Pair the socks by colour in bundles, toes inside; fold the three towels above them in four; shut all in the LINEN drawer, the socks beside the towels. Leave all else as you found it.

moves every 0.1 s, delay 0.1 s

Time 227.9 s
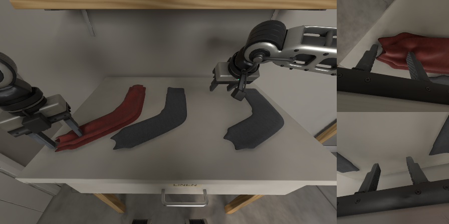C541 R552560355500582557400500501054e612518285 L427576308506600504583493556061e375531254 E500541

hold
hold
L500502500
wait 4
L501503501499500500495
L503503502499500501500
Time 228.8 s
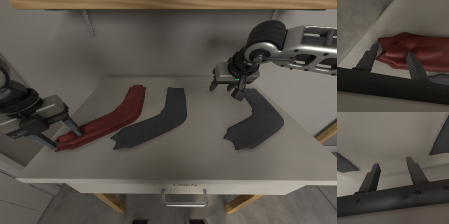C541 R552560355500582557400500501054e612518285 L427576308509599507583489555061e374531251 E500541

L505502503499500501495
L506502504
L505502503500501500495
L505502503499501501500
L505502503499500501495
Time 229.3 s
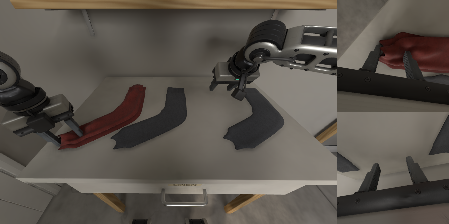C541 R552560355500582557400500501054e612518285 L428576309507600505583492555048e375531255 E500541

L505502503
L504502503499500501495
L503502503
L502502502499500500495
hold
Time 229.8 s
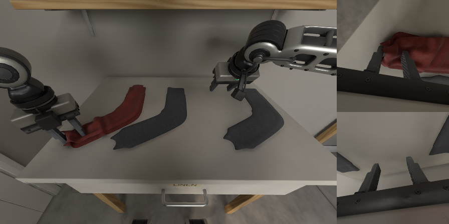C541 R552560355500582557400500501054e612518285 L431577311505600503583494555037e376531259 E500541

L500503499500500501495
hold
L499503499499500500495
hold
L499503499499500501495
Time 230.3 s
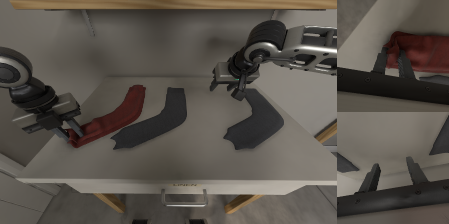C541 R552560355500582557400500501054e612518285 L431576311505600504583494555023e376531260 E500541

L499503499499500501500
L499503499499500500495
hold
L499503499499500501496
hold
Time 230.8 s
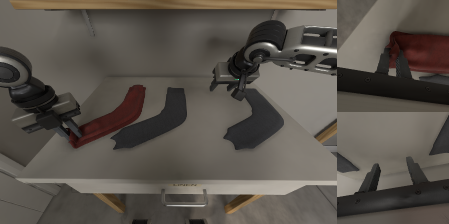C541 R552560355500582557400500501054e612518285 L431576311506600503583494555014e376531260 E500541

L499503499499500501497
hold
L499503499499500500497
hold
hold
